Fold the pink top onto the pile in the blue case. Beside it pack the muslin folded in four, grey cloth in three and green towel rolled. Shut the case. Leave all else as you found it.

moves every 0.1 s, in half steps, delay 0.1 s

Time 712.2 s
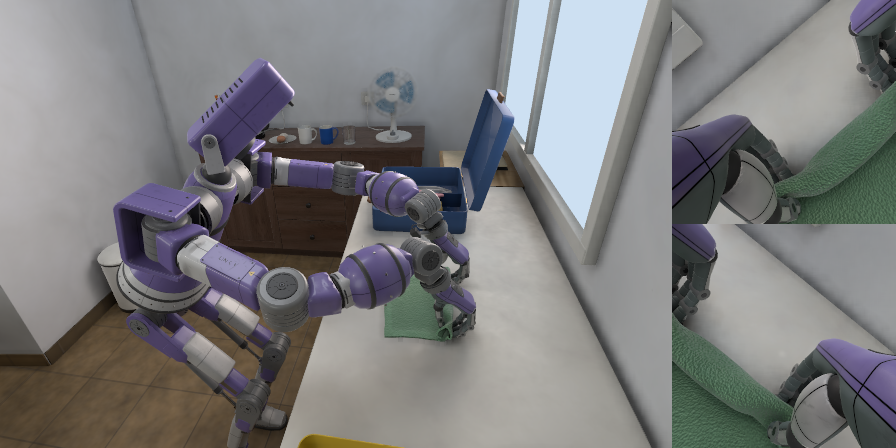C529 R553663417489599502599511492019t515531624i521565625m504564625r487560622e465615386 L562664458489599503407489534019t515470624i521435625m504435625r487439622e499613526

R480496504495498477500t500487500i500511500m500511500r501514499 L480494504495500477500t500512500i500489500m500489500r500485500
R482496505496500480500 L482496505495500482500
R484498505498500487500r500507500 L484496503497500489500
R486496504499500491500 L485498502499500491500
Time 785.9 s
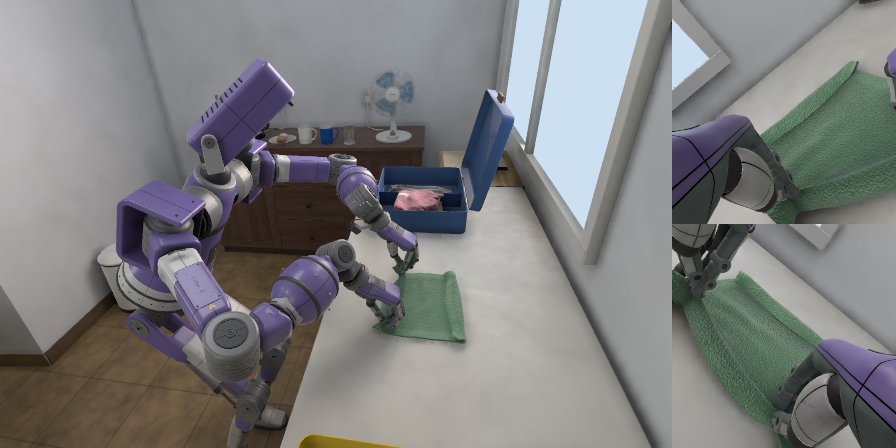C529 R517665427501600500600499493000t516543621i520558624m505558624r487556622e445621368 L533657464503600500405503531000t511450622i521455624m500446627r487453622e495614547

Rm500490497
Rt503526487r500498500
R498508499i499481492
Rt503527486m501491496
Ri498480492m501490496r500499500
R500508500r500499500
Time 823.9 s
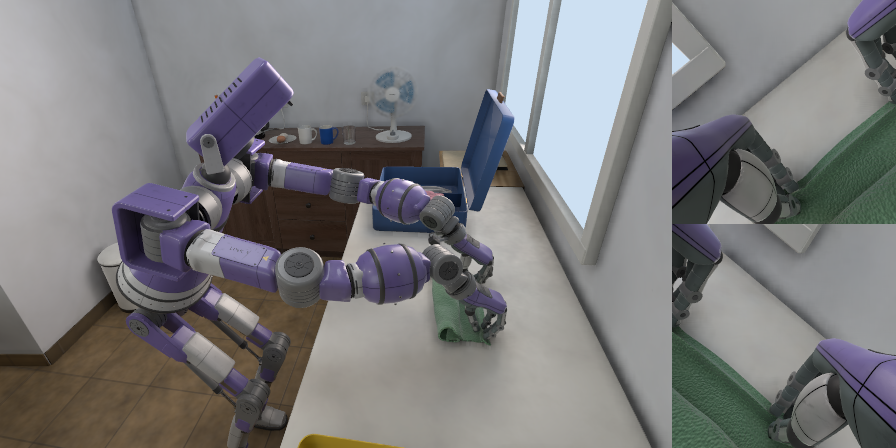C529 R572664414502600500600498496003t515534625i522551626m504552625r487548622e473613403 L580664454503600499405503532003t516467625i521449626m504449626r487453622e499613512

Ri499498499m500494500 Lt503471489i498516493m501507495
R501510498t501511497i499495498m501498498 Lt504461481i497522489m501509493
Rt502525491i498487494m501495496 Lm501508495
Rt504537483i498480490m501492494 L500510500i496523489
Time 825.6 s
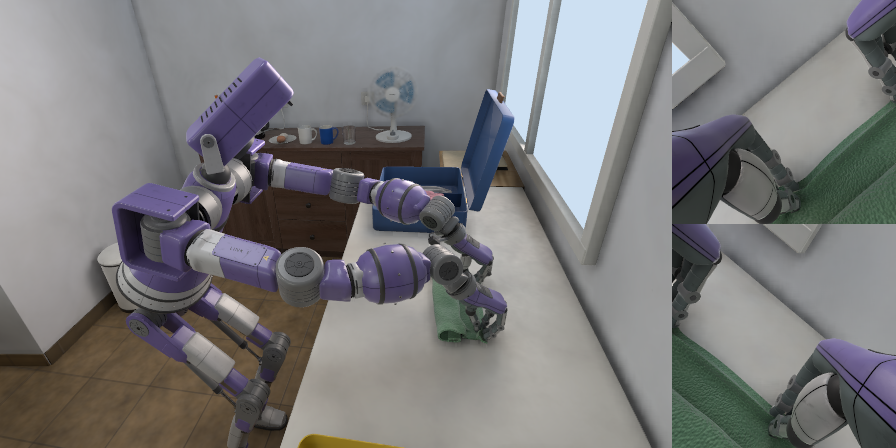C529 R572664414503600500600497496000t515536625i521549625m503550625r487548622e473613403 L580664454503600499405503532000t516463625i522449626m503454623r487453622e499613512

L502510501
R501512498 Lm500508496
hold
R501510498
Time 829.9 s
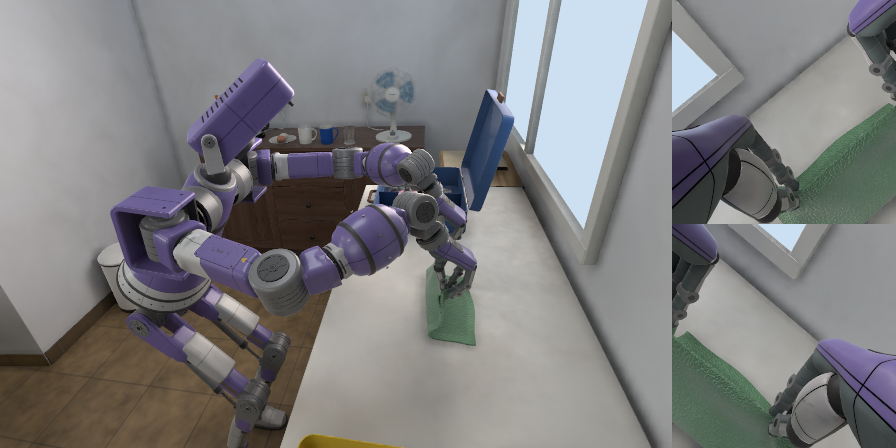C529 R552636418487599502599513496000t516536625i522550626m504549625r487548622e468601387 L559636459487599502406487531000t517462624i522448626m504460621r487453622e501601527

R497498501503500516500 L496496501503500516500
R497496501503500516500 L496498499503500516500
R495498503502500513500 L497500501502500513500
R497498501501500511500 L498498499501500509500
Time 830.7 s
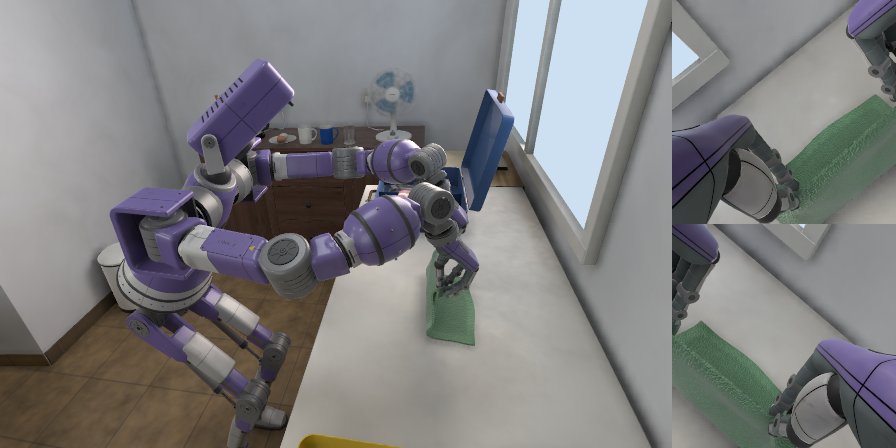C529 R550636419473596505596528496000t516536625i522550626m504549625r487548622e471599393 L557636460473596505409473531000t516462624i522448626m504460621r487453622e501599521

hold
R498494499501500498500 L500496500
R494480500498500493500 L496480501498502493500
R489464503498500487500 L491464501498502487500
R480452504497500482500 L484450505498502480500
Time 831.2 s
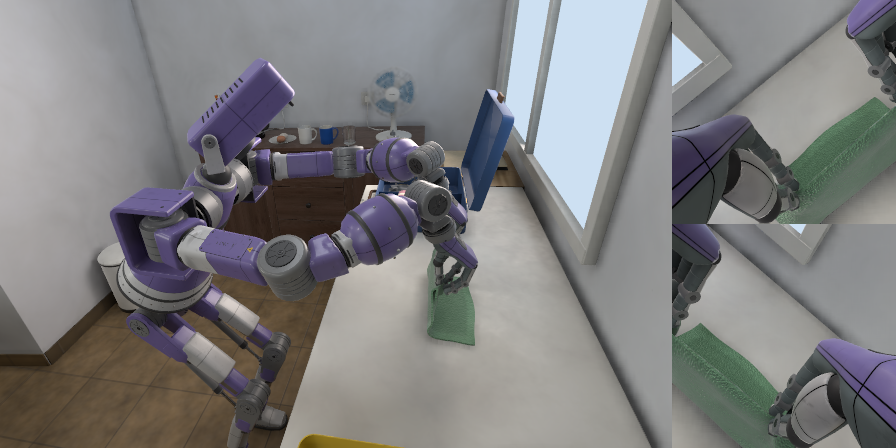C529 R549632419477597504597523496000t516536625i522550626m504549625r487548622e469598390 L557632460477597504408477532000t516462624i522448626m504460621r487453622e501598524

R473446506496502478500 L477444505496502480500
R467446506496502480500e469486457 L470446508495502482500e497482543
R462446509497502482500e470484461 L466448508497502484500e496478541
R455450509498502487500e475484467 L459450510497502484500
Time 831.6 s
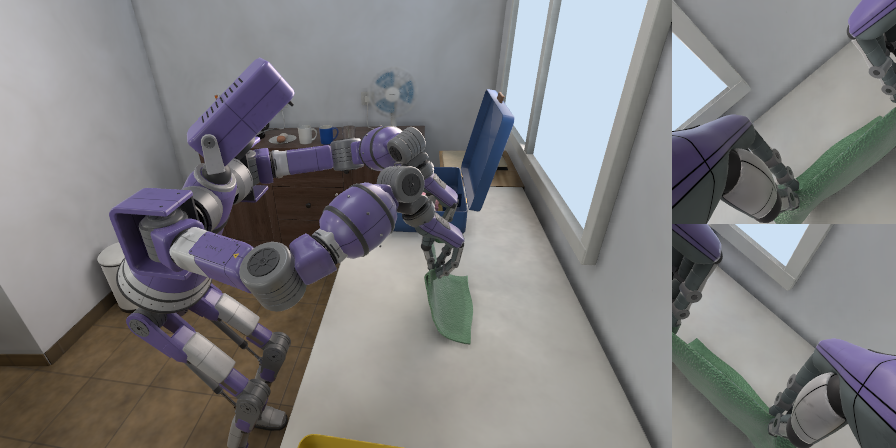C529 R543621421492600501600508494000t516536625i522550626m504549625r487548622e464596381 L551621461491600502406491533000t517461624i523447626m504460621r487453622e500594532

R451452510497500489500e474486469 L453454510498502487500
R448456511497500489500 L448456511497502489500
R444462512499502491500 L446460512497502491500
R442464511499502491500 L445464514499502491500
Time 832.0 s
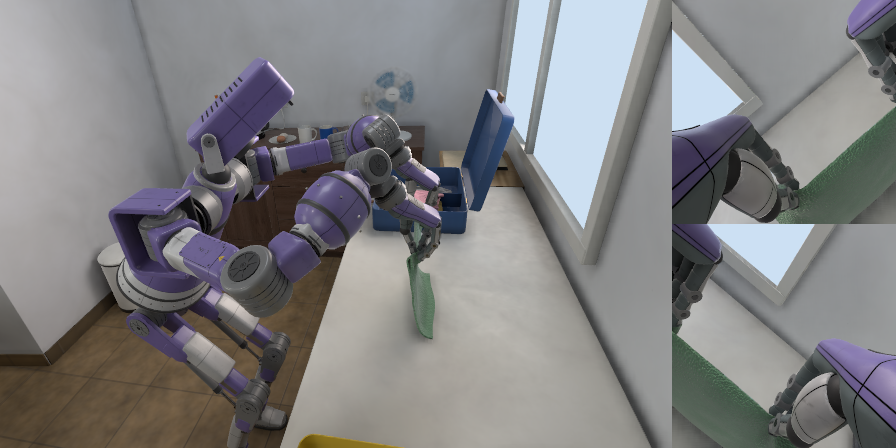C529 R532612423501600500600499493000t516537625i522550626m504549625r487548622e459593375 L541611463501600499406501534000t517461624i523447626m504460621r487453622e498592540

R441466513499500491500 L441466513499500491500
R440470513498500493500 L440468513498500493500
R438472512497500495500 L439472514500500494500
R437474514499500496500e480480483 L439474514499500496500
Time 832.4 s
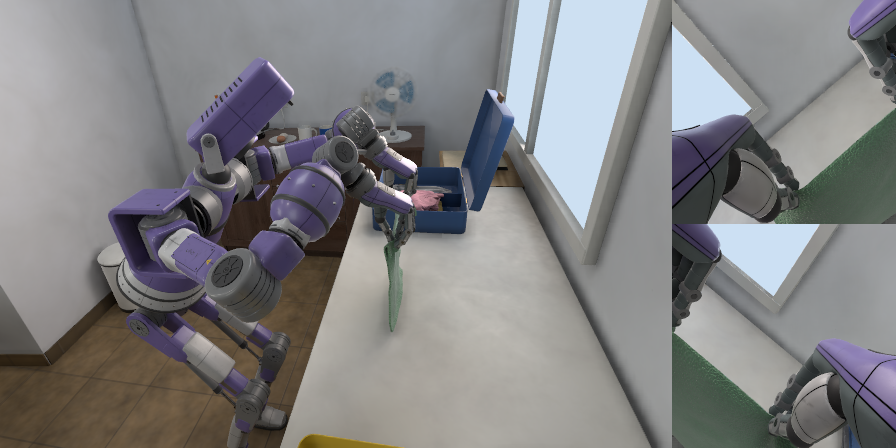C529 R520605425507600498599492493000t516537625i522550626m504549625r487548622e454591371 L529605466508600498406508535000t517461624i523447626m504460621r487453622e497589544

R441478513499500496500 L441478513499500496500e492484518
R451484510 L450484512
R464488508499500497500 L464490508
R482498503 L482498505
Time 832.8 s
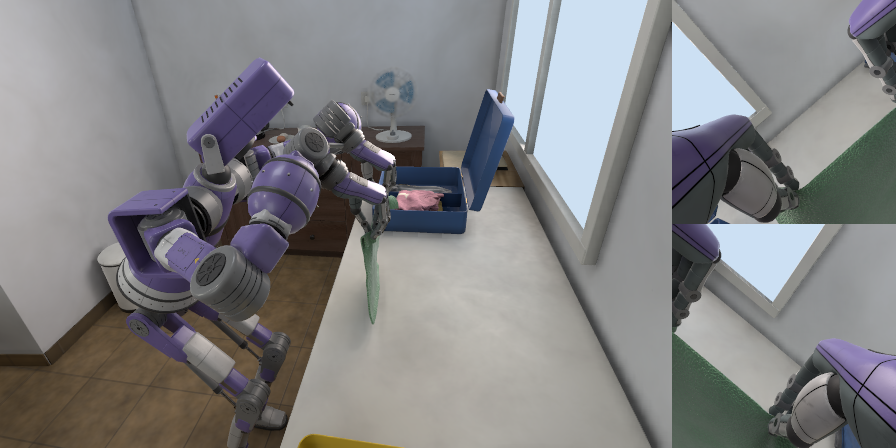C529 R510601428510599498599490493000t516537625i522550626m504549625r487548622e451588369 L519601468510599497407510534000t517461624i523447627m504460621r487453622e496587547

R496500501 L496498501500500500500
hold
hold
hold
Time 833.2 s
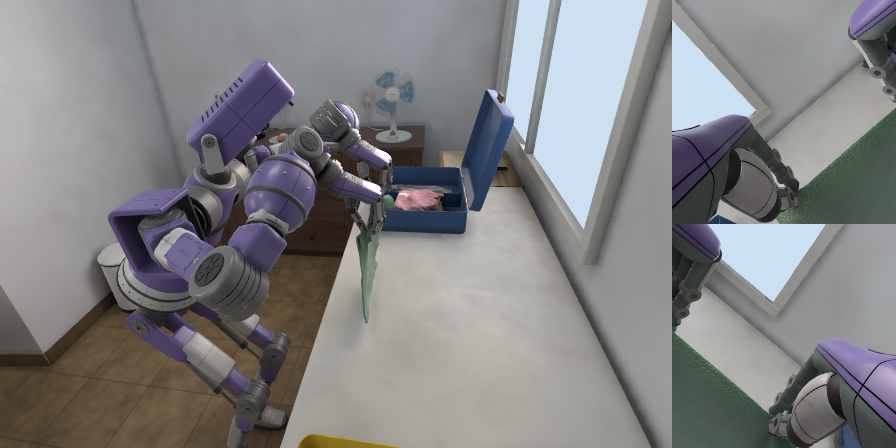C529 R509601428511599497599489493000t516537625i522550626m504549625r487548622e451588368 L518601468510599497407510534000t517461624i523447627m504460621r487453622e496586547

hold
hold
hold
hold
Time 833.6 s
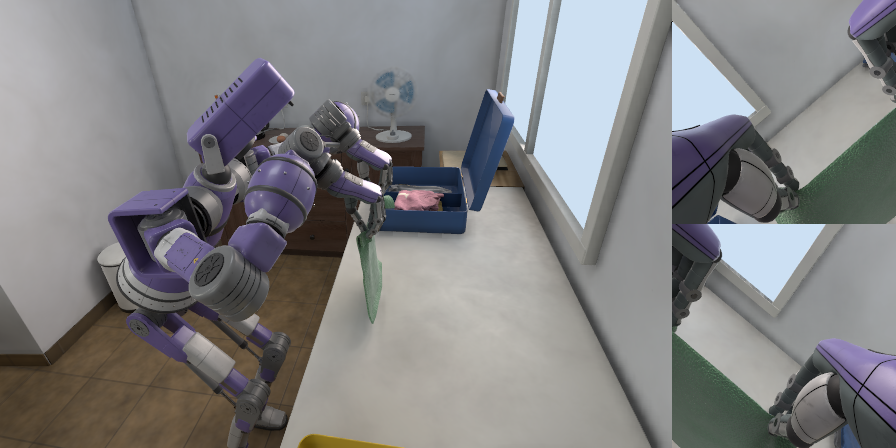C529 R509601428510599497599489493000t516537625i522550626m504549625r487548622e451588368 L518601468510599498407510534000t517461624i523447627m504460621r487453622e496586547

hold
hold
hold
hold
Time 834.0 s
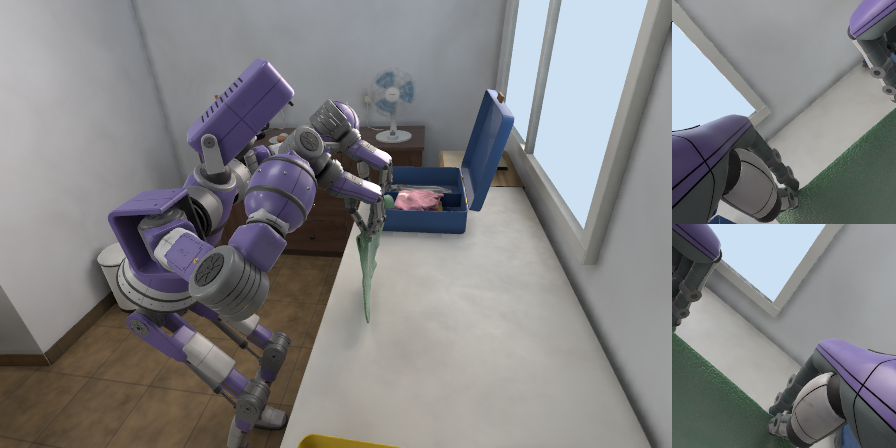C529 R509601428510599497599489493000t516537625i522550626m504549625r487548622e451588368 L518601468510599498407510534000t517461624i523447627m504460621r487453622e496586547

hold
hold
hold
hold
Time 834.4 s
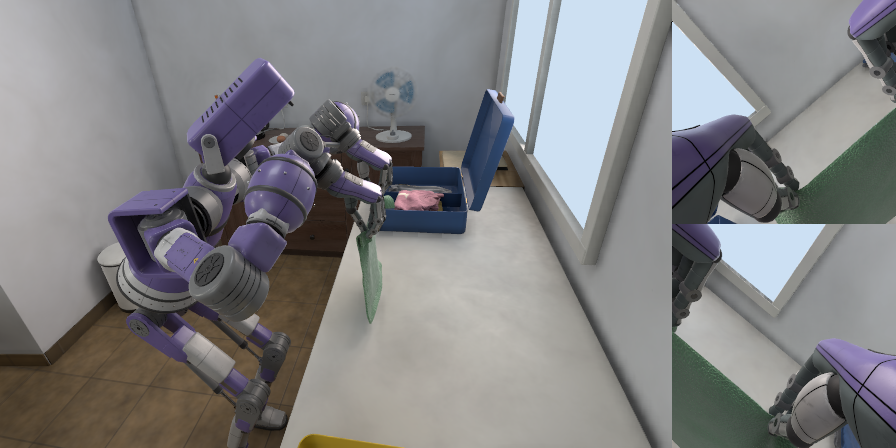C529 R509601428510599497599489493000t516537625i522550626m504549625r487548622e451588368 L518601468510599498407510534000t517461624i523447627m504460621r487453622e496586547

hold
hold
hold
hold
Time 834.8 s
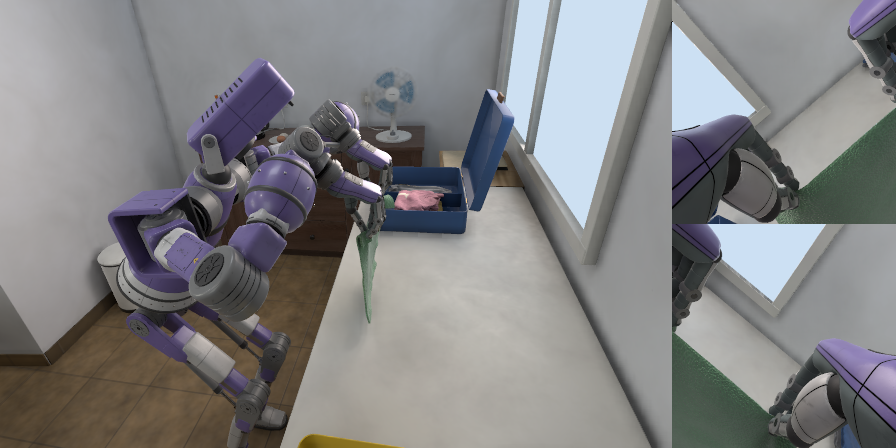C529 R509601428510599497599489493000t516537625i522550626m504549625r487548622e451588368 L518601468510599498407510534000t517461624i523447627m504460621r487453622e496586547

hold
hold
hold
hold
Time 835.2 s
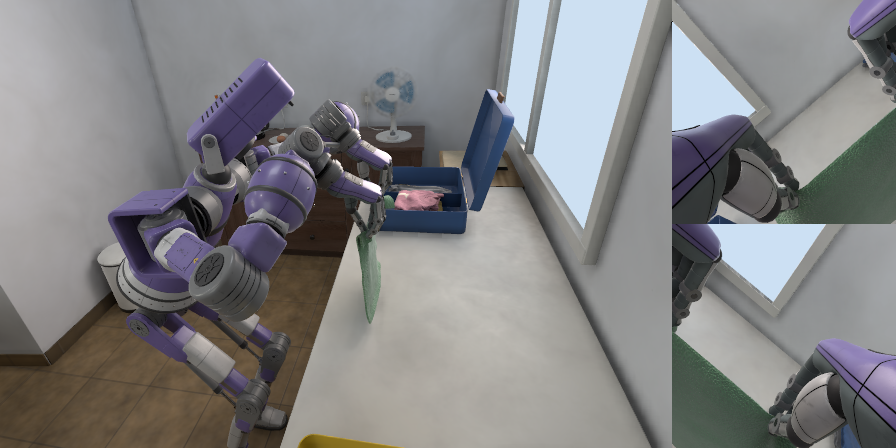C529 R509601428510599497599489493000t516537625i522550626m504549625r487548622e451588368 L518601468510599498407510534000t517461624i523447627m504460621r487453622e496586547

R494514500 L493514502
R491528501502500501500 L491530501
R504540499 L503542499502502501500
R522542496 L520544496
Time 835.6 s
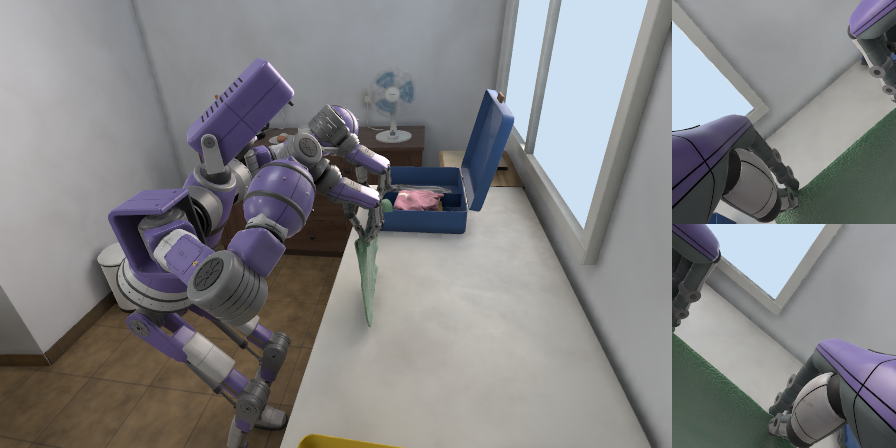C529 R509606428510599498599490493000t516537625i522550626m504549625r487548622e450591367 L517606468510599498407510535000t517461624i523447627m504460621r487453622e496589548

R538542493 L538542493
R545538489 L547538492
R547536490499500502500 L547536490
R545538489 L545538489500500500500
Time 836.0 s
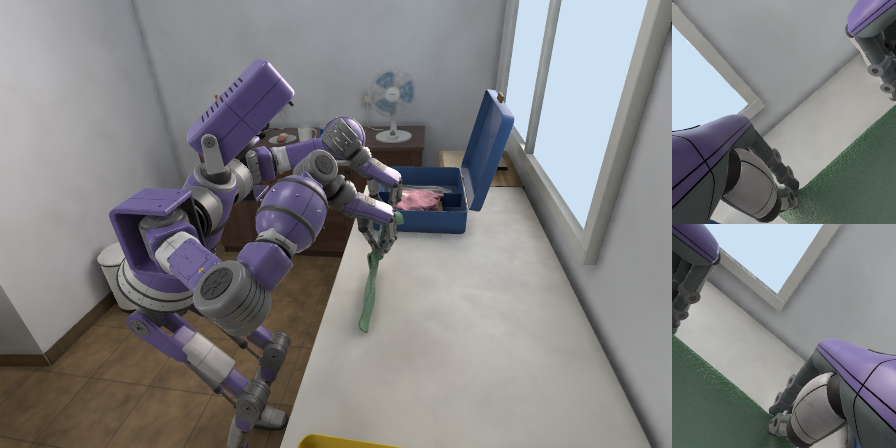C529 R517614426509600498599491493000t516537625i522550626m504549625r487548622e452596368 L526614466510600498407510535000t517461624i523447627m504460621r487453622e496595547

R545538491501500503500 L545538489499500502500e503514490
R545538491 L545538489501500503500
R545538491501498503500 L545538491501500503500
R545540489 L545540491499500504500
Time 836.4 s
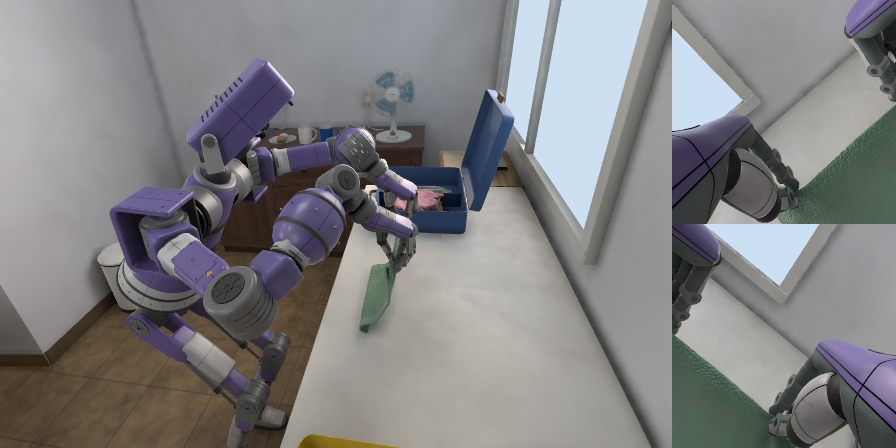C529 R526622424507600499600493493000t516537625i522550626m504549625r487548622e454600370 L535622464507600499407507535000t516461624i523447626m504460621r487453622e497598545

R545538489501500503500 L547538492499500502500
R545540491 L545540491501500503500
R545538491499500502500 L545538489501500503500
R543540490499500504500e514508515 L545538489499500502500
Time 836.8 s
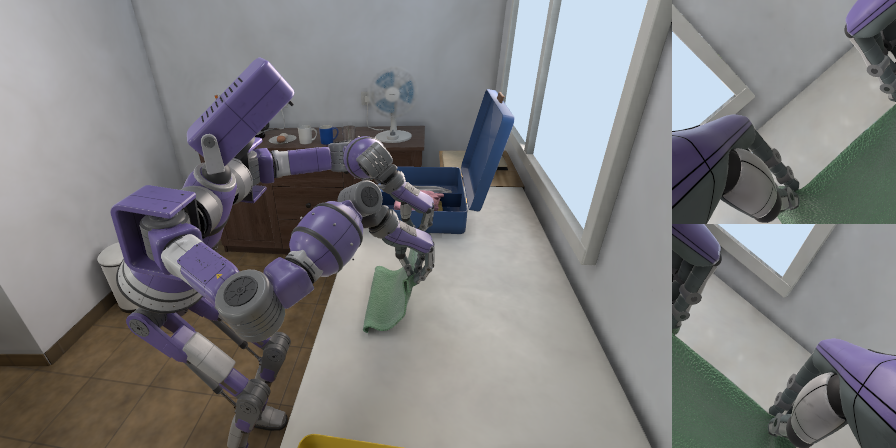C529 R536631422505600499600495493000t516537625i522550626m504549625r487548622e457604373 L545631462505600500407505535000t516461624i523447626m504460621r487453622e498602542

R545540491501500504500 L545540491499500502500
R545538491 L542540492501500504500e505508478
R543540490501500503500 L543540490
R543540490 L543540490499500502500t504464481
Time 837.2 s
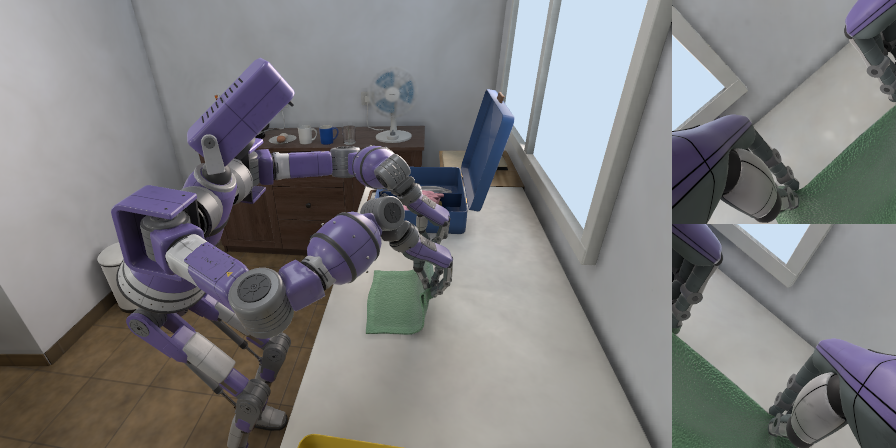C529 R545639420502600500600498493000t516537625i522550626m504549625r487548622e460606378 L554639460502600500406502535000t516461624i523447626m504460621r487453622e499605537

R543542490501500503500 L542542492501500503500
R545542491 L543540490501500503500
R543540490 L543540490
R543540490 L543542490499500497500
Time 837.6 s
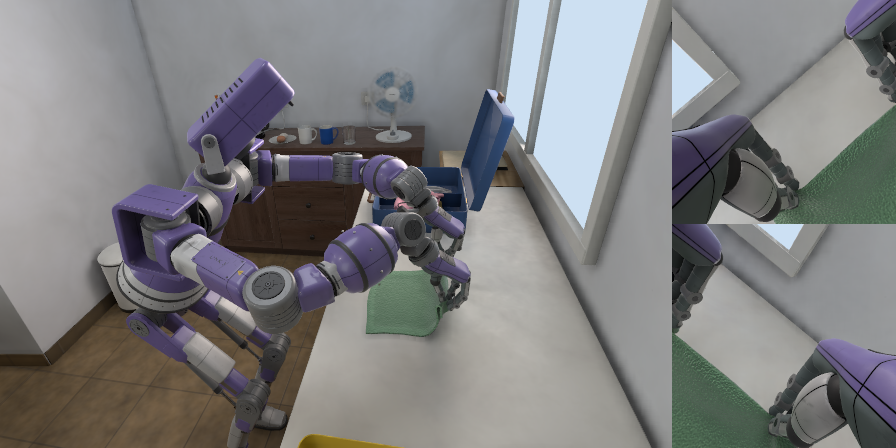C529 R554648418500600500600500493000t516537625i522550626m504549625r487548622e464609383 L563648458500600501406500535000t516460624i523447627m504459621r487453622e500608530

R543540490499500497500 L543540490
R542538492499500496500 L543538490499500496500
R534532492499500496500 L536532492499500496500
R525524493499500496500 L526524496499500496500
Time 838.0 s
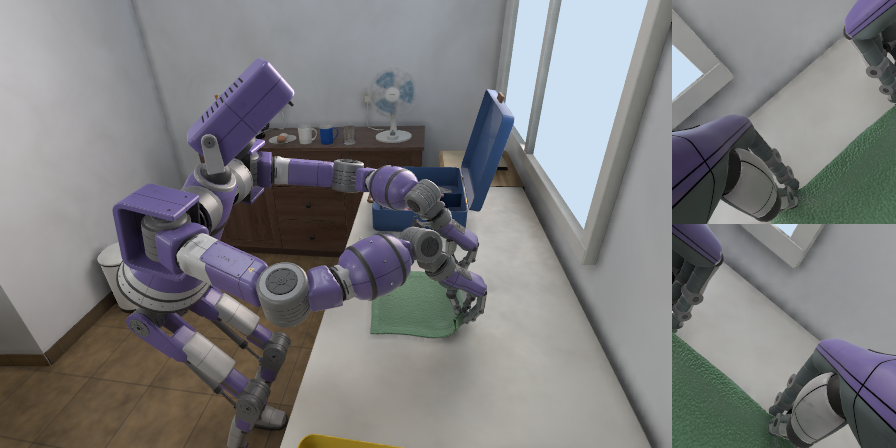C529 R563656417502600500600498493000t516537625i522550626m504549625r487548622e468612390 L572656456502600500406502535000t516460624i523447627m504459621r487453622e500611523

R513512498 L513512498
L504504499
hold
R500500500
hold
